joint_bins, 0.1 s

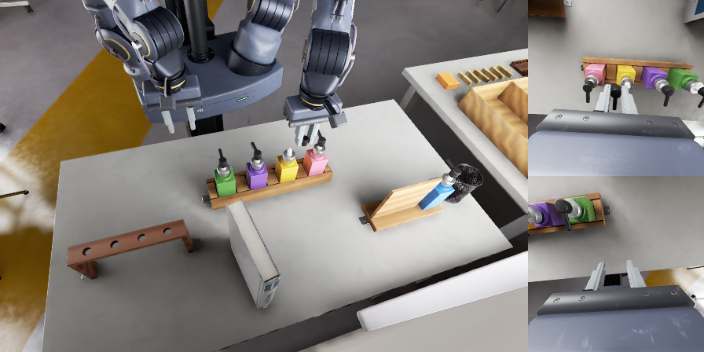R joints -44 12 -30 127 -18 49 38, 321 -159 191, 0 0 -100, -18 -98 0, 39. L joints -16 35 4 95 -25 59 24, 474 94 187, 0 0 -100, -18 -98 0, 18. Torso joints 541. Base. Camera 826 -215 693, -48 28 -83, 44 90 5

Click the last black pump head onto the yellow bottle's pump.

128 128 128 128 128 128 128 89 126 129 128 130 128 126 132 15 128 128 128 128
